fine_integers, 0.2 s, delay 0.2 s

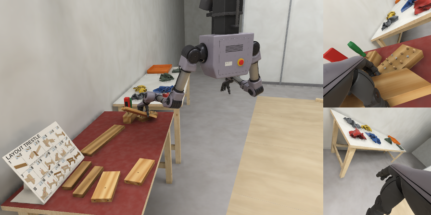R 497 -373 176, 0 0 -100, 100 0 0, 96, tips 15 -12 123, 26 105 124, 5 106 125, -16 106 122, -40 102 103. L 541 431 82, 4 7 -100, -95 -31 -6, 76, tips 19 12 123, 23 -79 126, 5 -78 127, -12 -43 56, -28 -40 51. Base. Camera -1243 876 801, 89 -30 -34, -34 -94 -6
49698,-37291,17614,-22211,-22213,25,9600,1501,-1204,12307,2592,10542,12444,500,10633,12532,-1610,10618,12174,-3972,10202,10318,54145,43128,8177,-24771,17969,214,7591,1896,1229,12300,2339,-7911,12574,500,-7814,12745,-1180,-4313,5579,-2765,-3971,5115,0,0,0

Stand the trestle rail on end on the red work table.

49856,-37265,17671,-22214,-22218,6,9600,1499,-1201,12307,2592,10539,12445,500,10631,12533,-1610,10615,12175,-3972,10200,10320,56940,43509,8391,-24767,17885,250,6110,2056,-3467,12504,2145,-5661,12137,500,-4653,11418,-1171,-4321,5581,-2743,-3979,5111,-9,10,-1
